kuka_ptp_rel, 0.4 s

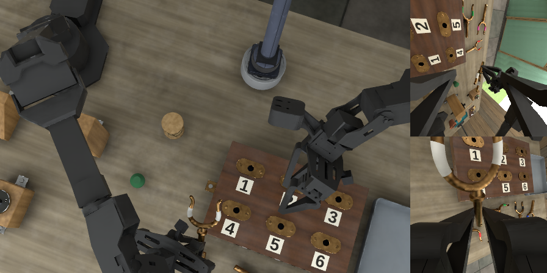R joints 37 35 57 31 84 44, 424 -63 156, -25 45 -86, 21 89 41, 11. L joints 69 0 95 -32 51 -24, 313 58 260, 60 -39 -70, 73 -11 68, 66. Camera 408 -60 961, -22 -4 -97, -20 98 1

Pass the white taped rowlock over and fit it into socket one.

R: PTP_REL {A1 3.11, A2 4.76, A3 -12.11, A4 -2.09, A5 6.77, A6 14.47}
R: GRIP(1.2)
L: PTP_REL {A1 6.60, A2 8.65, A3 -6.27, A4 -19.58, A5 5.25, A6 14.92}
